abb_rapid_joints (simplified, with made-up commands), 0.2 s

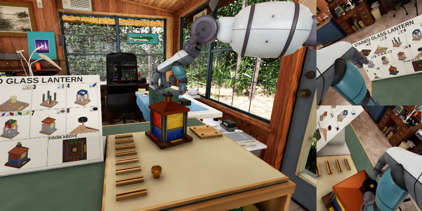R joints -19 117 64 97 102 -57 9, 798 -360 187, 0 2 -100, 92 39 1, 20, tips 24 30 134, 25 85 135, 8 56 79. L joints 143 45 -69 104 78 -99 55, 740 171 348, 0 0 -100, -100 0 0, 119, tips 22 14 152, 30 -130 154, 6 -130 154. Torso joints 286. Base. Camera 319 20 311, 79 -55 -26, -57 -82 0
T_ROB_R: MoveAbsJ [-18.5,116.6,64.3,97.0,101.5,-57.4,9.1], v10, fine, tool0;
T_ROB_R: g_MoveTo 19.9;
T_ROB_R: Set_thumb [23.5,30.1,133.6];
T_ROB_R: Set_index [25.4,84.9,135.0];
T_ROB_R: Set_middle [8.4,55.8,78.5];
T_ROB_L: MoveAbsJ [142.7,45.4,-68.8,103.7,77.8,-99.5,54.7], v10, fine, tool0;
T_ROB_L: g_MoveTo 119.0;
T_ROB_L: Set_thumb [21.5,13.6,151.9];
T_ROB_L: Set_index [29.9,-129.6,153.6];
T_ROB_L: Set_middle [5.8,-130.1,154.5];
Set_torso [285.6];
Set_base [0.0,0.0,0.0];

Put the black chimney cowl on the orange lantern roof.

T_ROB_R: MoveAbsJ [-18.7,116.5,64.1,97.2,101.3,-57.1,9.2], v20, fine, tool0;
T_ROB_R: g_MoveTo 4.5;
T_ROB_R: Set_thumb [24.0,32.1,133.1];
T_ROB_R: Set_index [25.8,82.9,134.5];
